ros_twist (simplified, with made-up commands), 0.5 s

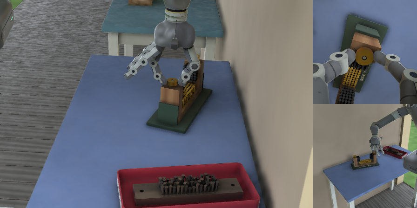R 619 -20 151, 0 0 -100, -98 21 0, 29, tips 0 -28 176, 30 124 157, 0 24 179, -30 124 157. Camera 414 -1291 729, 11 88 -46, 99 -11 4

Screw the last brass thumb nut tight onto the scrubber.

twist: {linear: {x: -0.001, y: 0.002, z: -0.001}, angular: {x: 0.00, y: 0.00, z: -1.02}}
gripper: {position: 0.011}
thumb: {thumb_x: 0.000, thumb_y: 0.032, thumb_z: -0.011}
index: {index_x: 0.000, index_y: -0.025, index_z: 0.020}
middle: {middle_x: 0.000, middle_y: -0.039, middle_z: -0.017}
ring: {ring_x: 0.000, ring_y: -0.026, ring_z: 0.020}
